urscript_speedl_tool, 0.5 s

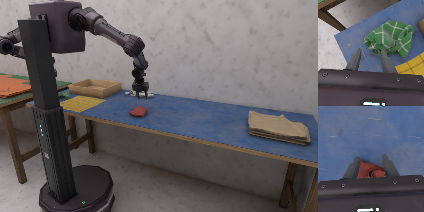R -117 486 1492, 11 95 30, 97 -3 -24, 50. L -870 420 1661, -33 88 33, 81 8 58, 43. Base. Camera 576, 0 35 94, 100 0 0

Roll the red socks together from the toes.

speedl(in_tool([-0.152, 0.047, -0.088, 0.33, -0.50, 0.40]), a=5) # right
rq_move(139) # right
speedl(in_tool([0.000, 0.000, -0.001, 0.00, 0.00, 0.00]), a=5) # left
rq_move(155) # left
set_base([0.000, 0.000, 0.000])
